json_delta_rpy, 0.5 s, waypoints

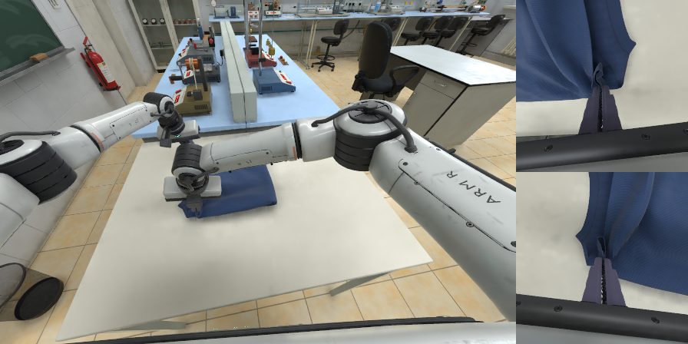R 444 177 853, 20 25 -95, 17 -96 -22, 3. L 695 227 853, 27 -8 -96, -9 99 -11, 3. Base. Head -3 48. Camera 149 -4 1334, 67 -4 -74, -5 -100 0

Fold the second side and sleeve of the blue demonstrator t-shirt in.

{"right": {"position": {"x": 1.6, "y": 0.3, "z": -13.8}, "rotation": {"roll": -0.8, "pitch": -0.7, "yaw": -0.5}, "grip": 0.03}, "left": {"position": {"x": -1.2, "y": 0.6, "z": -14.8}, "rotation": {"roll": -3.6, "pitch": -0.4, "yaw": -1.4}}}
